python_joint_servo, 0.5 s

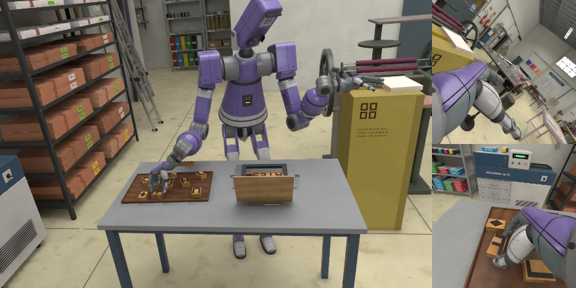R joints 23 14 19 97 -27 -81 105, 418 -504 30, 44 -19 -88, -39 -92 0, 30, tips 15 15 125, 15 76 126, 6 44 74, -10 40 66. L joints 35 7 20 132 119 79 -68, 389 509 387, 71 69 -14, 69 -72 -6, 96, tips 15 12 123, 21 -106 124, 4 -106 125, -13 -107 122. Torso joints 466. Base. Camera 1723 -324 820, -91 7 -42, 12 99 -9
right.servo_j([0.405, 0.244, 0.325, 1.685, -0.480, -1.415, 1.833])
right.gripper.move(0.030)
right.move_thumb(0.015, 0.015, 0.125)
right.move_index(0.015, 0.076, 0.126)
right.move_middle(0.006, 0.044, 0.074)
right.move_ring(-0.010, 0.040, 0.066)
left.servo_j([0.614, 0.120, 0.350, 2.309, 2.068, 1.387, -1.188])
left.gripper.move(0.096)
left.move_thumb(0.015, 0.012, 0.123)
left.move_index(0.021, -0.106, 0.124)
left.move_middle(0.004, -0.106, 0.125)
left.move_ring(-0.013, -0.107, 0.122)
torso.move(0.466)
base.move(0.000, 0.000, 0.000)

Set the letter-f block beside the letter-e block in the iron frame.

right.servo_j([0.411, 0.249, 0.334, 1.736, -0.471, -1.462, 1.798])
right.gripper.move(0.013)
right.move_thumb(0.015, 0.031, 0.122)
right.move_index(0.016, 0.061, 0.123)
right.move_middle(0.007, 0.044, 0.068)
right.move_ring(-0.010, 0.040, 0.061)
